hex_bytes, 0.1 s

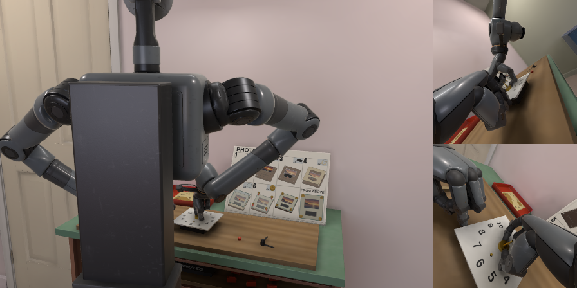R -57 537 1211, 0 100 1, -10 -1 99, 9, tips 15 28 107, 25 63 109, 6 45 63, -14 43 57. L -160 534 1198, 61 79 8, -78 62 -10, 0, tips 23 -44 81, 23 -46 123, 6 -44 75, -13 -40 66. Base. Camera 1406, 0 21 98, 100 -1 0

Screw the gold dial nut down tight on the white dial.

7FF8097FF7F87FA65FFFF8008008008008008008008008008008008007FA8027FE800800800FFF800800800800800800800800800800800800800800800
